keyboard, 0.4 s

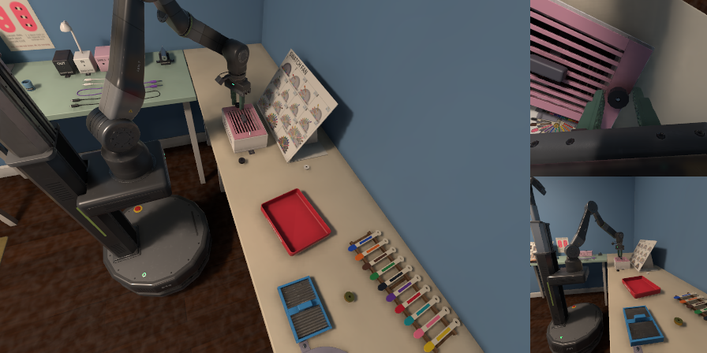R -75 654 923, 0 100 0, -75 0 66, 37. Base. Camera 749, 5 78 62, 100 -7 0

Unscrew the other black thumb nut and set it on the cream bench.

> e49
